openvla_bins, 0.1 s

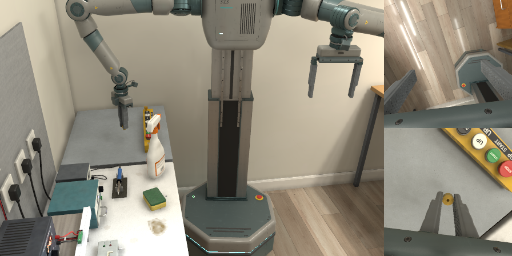R -339 -14 1819, -1 88 47, 64 37 -68, 21. L 483 -120 1271, 1 88 48, -100 -1 4, 128. Base. Camera 948, -1 -88 -48

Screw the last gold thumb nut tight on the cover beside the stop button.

143 132 120 126 117 123 0 128 128 128 128 128 128 255 128 128 128
